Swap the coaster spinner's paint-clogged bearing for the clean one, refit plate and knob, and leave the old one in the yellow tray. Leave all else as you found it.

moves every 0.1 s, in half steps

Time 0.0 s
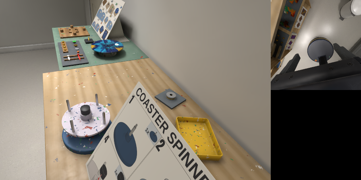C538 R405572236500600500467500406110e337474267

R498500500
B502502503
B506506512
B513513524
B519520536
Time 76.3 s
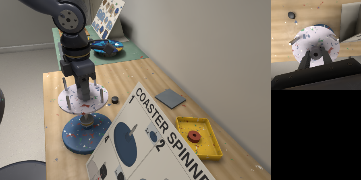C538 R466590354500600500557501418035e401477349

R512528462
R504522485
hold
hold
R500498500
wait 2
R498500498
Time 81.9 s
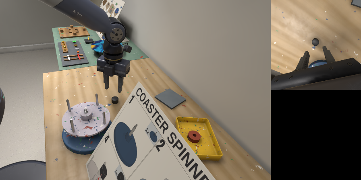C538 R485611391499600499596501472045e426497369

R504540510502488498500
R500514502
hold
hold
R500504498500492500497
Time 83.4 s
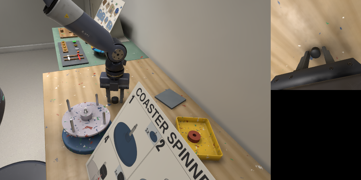C538 R486626393499600500600501500042e433505372

R498498498500500500475
hold
hold
hold
hold
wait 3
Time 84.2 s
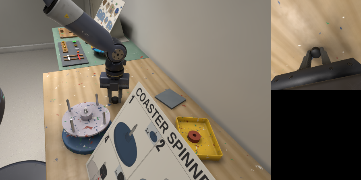C538 R486626393499600500600501500029e433505372

R498472500500490500500
R498442498500480500500
R495420491500472500500
R491412479500466500500
R484414464500466500500
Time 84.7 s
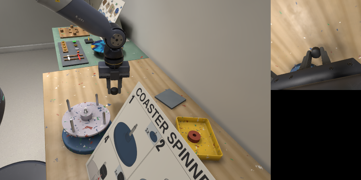C538 R485611391500600500598500520029e426496368

R476420451500466500500
R473426441500464500500
R472436436500464500500
R469452428498466500500
R464466423498466500500
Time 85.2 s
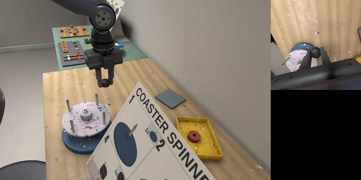C538 R478593375500600500586500551029e413484358

R463478417500466500500
R462488413500466500500
R462498415500466500500
R464508425498466500500
R476522449498472500500
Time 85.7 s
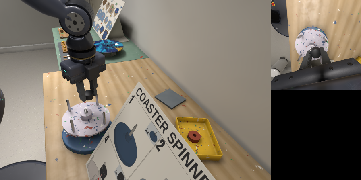C538 R468591353500600500566500575029e404478348

R488530476498478502500
R497522492
R500506498500496500500
hold
hold
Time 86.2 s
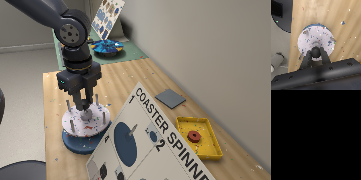C538 R467595350499600500558501582029e406479347

R500500500
R500504500
R500508500
R500510500
R500510500
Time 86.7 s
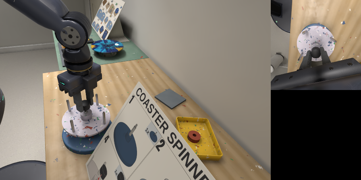C538 R467597350499600500558500582029e407479347

R500510500
R498510498
R498508498
R500508500
R500510500
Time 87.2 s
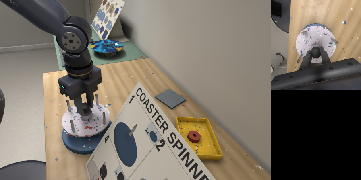C538 R467599350499600500558500582029e409480347

R500510500
R500500500
hold
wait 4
R500500500500546498500
R500500500500592498500
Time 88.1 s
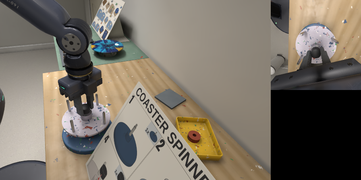C538 R467600350499600500561501580029e409480347

R500500500500610500500
R500500500500610500500
R502500500500610498500
R502500500500610498500
R502500500500610498500
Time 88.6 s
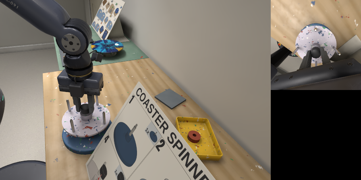C538 R467600350499600500598501480029e409481347

R502500500500610498500
R502500500500612498500
R502500500500608498500
R502500500500610500500
R502500500500610500500
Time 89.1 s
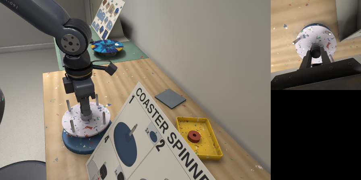C538 R467600350499600500543501410029e409481347

R502500500498610498500
R502500500498610500500
R502500500500610500500
R502500500498610500500
R502500500498610500500
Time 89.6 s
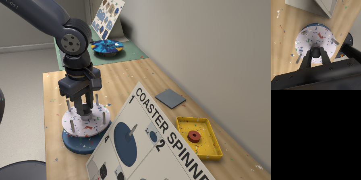C538 R467600350499600500437500423029e409481347

R502500500500610500500
R502500500500608500500
R502500498498610500500
R502500498498612500500
R502500498500610500500
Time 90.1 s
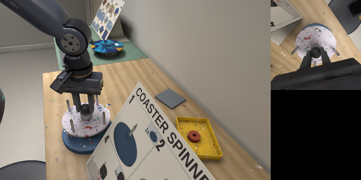C538 R467600350500600500401500515029e409480347

R502500498500610500500
R502502500500610500500
R500502500500610500500
R500502500500604500500
R500502500500566500500
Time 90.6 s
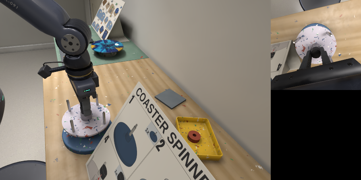C538 R467600350500600500460500592029e409480347

hold
R500502500500504500500
hold
hold
R500500500500500500500
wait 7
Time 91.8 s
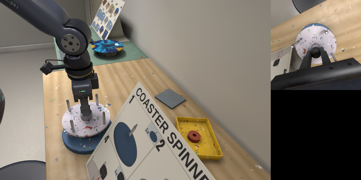C538 R467600350500600500470500595029e409480347

R500500500500500500510
R500500500500500500508
hold
R498500498500470500500
R498500498500424500500
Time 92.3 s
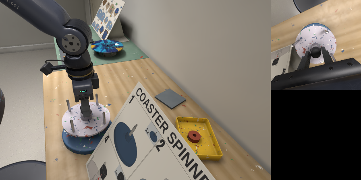C538 R467601350500600500462500593037e409481347

R500500498500398500500
R500500500500390500500
R500500500500390500500
R498498500500390500500
R498498498500392500500
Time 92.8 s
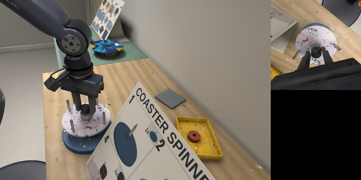C538 R467601350500600500402500519037e409481347

R498498498500390500500
R500500498500388500500
R500500500500388500500
R500500500500392500500
R498498500500390500500
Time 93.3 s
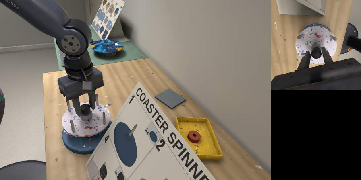C538 R467601350500600500433500425037e409481347

R498498498500390500500
R500498498500390500500
R500500500500390500500
R500500500498392500500
R498500500498392500500
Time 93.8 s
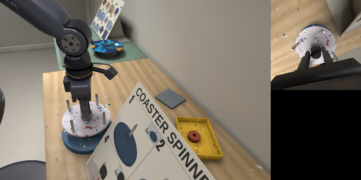C538 R467601350500600500529500404037e409481347

R498498500500390500500
R498498498500390500500
R500500498500390500500
R500500500500388500500
R500498500500388500500
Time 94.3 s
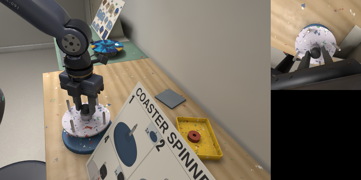C538 R467601350500600500594500466037e409481347

R498498498500390500500
R498500498500392500500
R500500500500390500500
R500500500500390500500
R500498500500390500500
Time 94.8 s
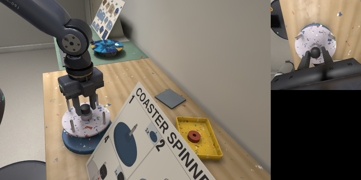C538 R467600350500600500578500563037e409481347

R498498498500390500500
R498498498500418500500
R498500498500464500500
R500500500500492500500
R500500500500500500480
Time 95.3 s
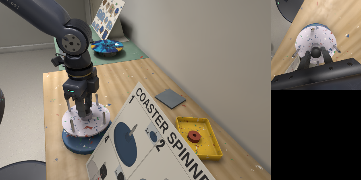C538 R467600350499600500521500598037e409481347

hold
hold
hold
hold
R498498500500528500500
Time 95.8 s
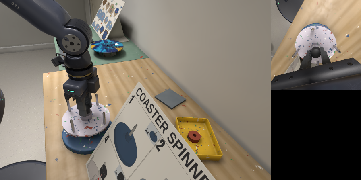C538 R467600350499600500523500597029e409481347

R498498500500572500500
R498500500500600500500
R500500500500610500500
R500500500500612500500
R500498502500612498500
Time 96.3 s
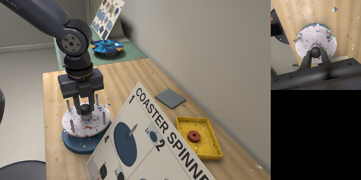C538 R467600350499600500592501539029e409481347

R500498502500610498500
R500498502500612500500
R500498502500612500500
R502500502500610500500
R502500502500610500500
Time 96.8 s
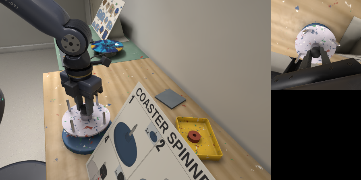C538 R467601350499600500581501441029e409481347

R502500502500610498500
R502500502500610498500
R502500502500612500500
R504500501500610500500
R504500499500612498500
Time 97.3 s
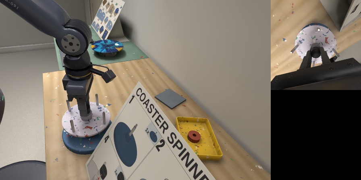C538 R467601350499600500492500400029e409481347

R504500499500612498500
R504500499500610498500
R504498499500610498500
R504498497500610500500
R504500497498610500500
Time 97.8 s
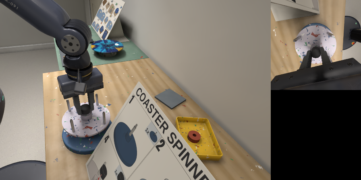C538 R467601350499600501415500447029e409481347

R502500498498610500500
R502500498498610500500
R502500498500610500500
R502500498500612500500
R502500498500610500500
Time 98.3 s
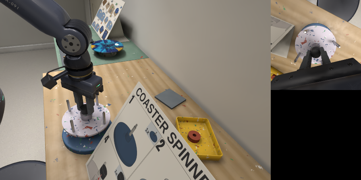C538 R467601350500600500415500553029e409481347

R500500498500612500500
R500498498500610500500
R500498498500580500500
R500498498500538500500
hold
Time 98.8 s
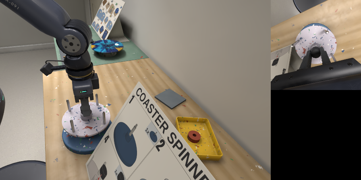C538 R467601350500600500468500595029e409481347

hold
R500498498500500500510
R500498498500500500508
hold
R498500500
hold
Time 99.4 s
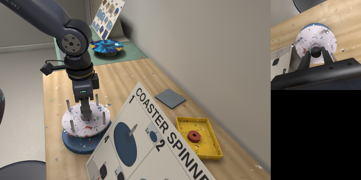C538 R467601350500600500469500595037e409481347

R498500500500470500500
R498500500500426500500
R498500500500398500500
R500498498500392500500
R500498498500392500500
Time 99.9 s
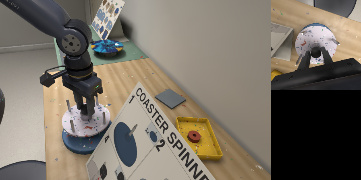C538 R467601350500600500417500556037e409481347

R500500498500390500500
R498500500500390500500
R498500500500390500500
R500498500500390500500
R500498498500390500500
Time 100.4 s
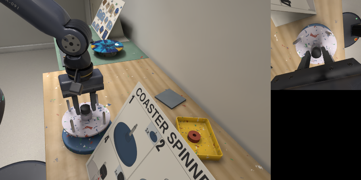C538 R467601350500600500415500448037e409481347

R498500498500392500500
R498500500500392500500
R500498500500390500500
R500498500500390500500
R498500498500388500500
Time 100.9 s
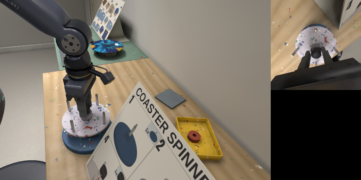C538 R467601350500600500490500401037e409481347

R498500498500390500500
R500500498500390500500
R500498500500390500500
R500498500498390500500
R498500500500390500500
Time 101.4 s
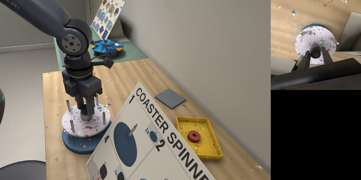C538 R467601350500600500586500448037e409481347

R498500500500390500500
R500500498500390500500
R500498498500390500500
R500498498500388500500
R498498500500390500500
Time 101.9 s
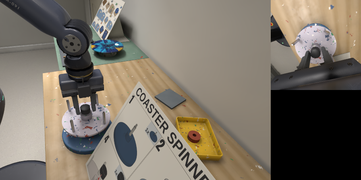C538 R467601350499600500588501547037e409481347

R498500500500392500500
R498500500500390500500
R500500500500392500500
R500500500500418500500
R500500498502462500500
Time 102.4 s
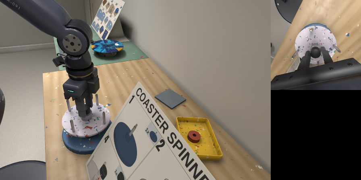C538 R467601350499600499524501597037e409481347

hold
R498498498500500500481
R498498500
hold
hold
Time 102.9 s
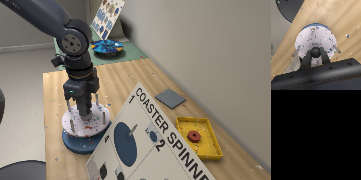C538 R467601350499600500520500598029e409481347

hold
R500500500500530500500
R500500500500574500500
R500500500500600500500
R500500500500608498500
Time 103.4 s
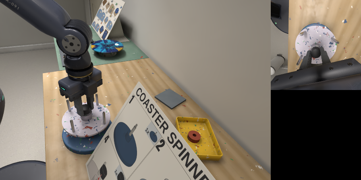C538 R467601350499600500568500573029e409481347

R500500500500610498500
R500500500500612500500
R500500502500610500500
R500500502500610500500
R500500502500612500500
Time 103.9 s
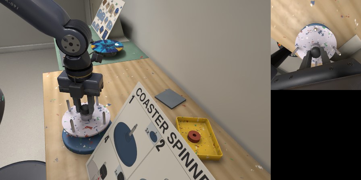C538 R467601350499600500598501479029e409481347

R502500502500612500500
R502500502500612500500
R502500502500610500500
R502500502500610500500
R502500502500610500500
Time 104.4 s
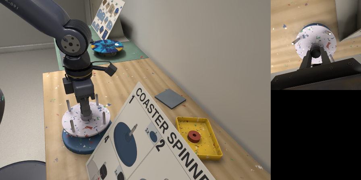C538 R467601350499600500532500405029e409481347

R502500500500612500500
R504500499500610500500
R504500499500610500500
R504500499500612498500
R504500499500610498500
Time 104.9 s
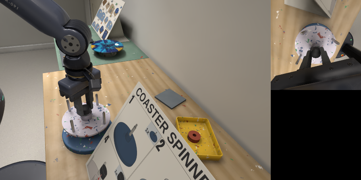C538 R467601350499600500435500424029e409481347

R504500499500612500500
R502500498500610500500
R502500498498612500500
R502500498498612500500
R502500498500610500500
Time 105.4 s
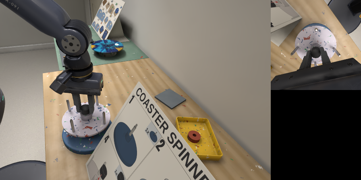C538 R467601350500600500401500516029e409481347

R502500498500610500500
R502500498500610500500
R500500498500610500500
R500500498500612500500
R500500498500584500500
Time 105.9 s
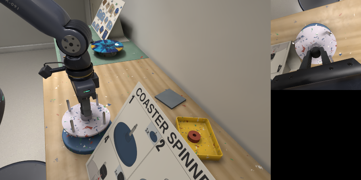C538 R467601350500600500461500592029e409481347

R500500498500536500500
R500500498500508500500
hold
R500500498500500500510
R500500498500500500508
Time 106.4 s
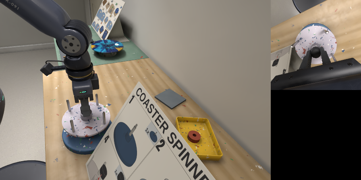C538 R467601350500600500469500595034e409481347

hold
hold
R498498500
R498498500500472500500
R498498500500428500500
R500500500500398500500
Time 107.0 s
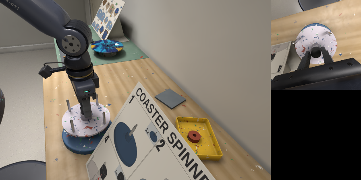C538 R467601350500600500455500589037e409481347

R500500500500392500500
R500500500500390500500
R498498498500390500500
R498498498500390500500
R498500498500390500500
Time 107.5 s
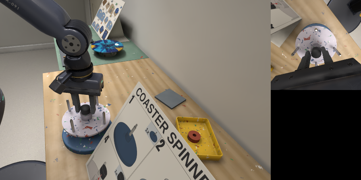C538 R467601350500600500400500498037e409481347

R500500500500390500500
R500500500500390500500
R500498500500388500500
R498500498500392500500
R498500498500390500500
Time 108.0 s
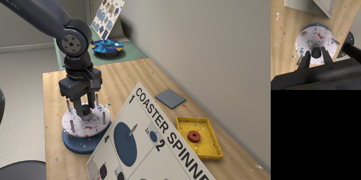C538 R467601350500600500450500413037e409481347

R498500500500390500500
R500498500500390500500
R500498500500392500500
R500498498500390500500
R498500498500388500500
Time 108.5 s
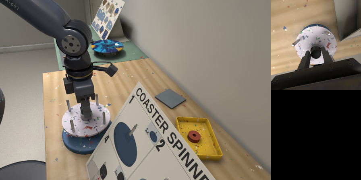C538 R467601350500600500539500408037e409481347

R498500500500390500500
R500500500498390500500
R500498500498390500500
R498498498500392500500
R498500498502392500500
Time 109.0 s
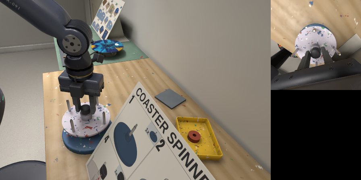C538 R467601350499600500599500486037e409481347

R500500498500390500500
R500500500500390500500
R500498500500390500500
R498498500500388500500
R498498500500390500500
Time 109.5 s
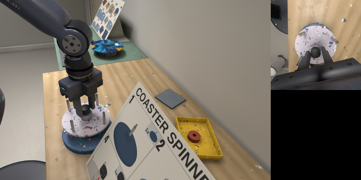C538 R467601350499600500555501584037e409481347

R500500498500420500500
R500500498500462500500
hold
R498500500500500500481
hold
